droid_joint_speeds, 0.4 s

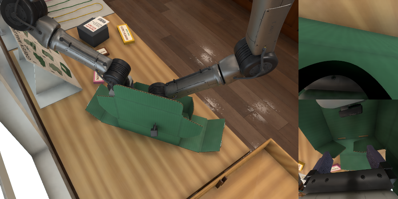R joints 35 22 -118 99 33 -65 -3, 131 -84 96, -16 -4 -99, 95 28 -16, 93. L joints -19 9 -47 81 -9 -62 68, 106 58 16, 0 0 -100, 28 -96 0, 94. Torso joints 731. Base. Camera 551 313 858, -50 -33 -80, -57 82 2

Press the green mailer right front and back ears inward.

[-0.06, 0.01, -0.01, 0.00, -0.31, 0.01, 0.14, 0.22, -0.32, 0.31, 0.05, 0.89, 0.01, -0.44, -0.05, 0.43, 0.001, 0.000, -0.001, -0.002]
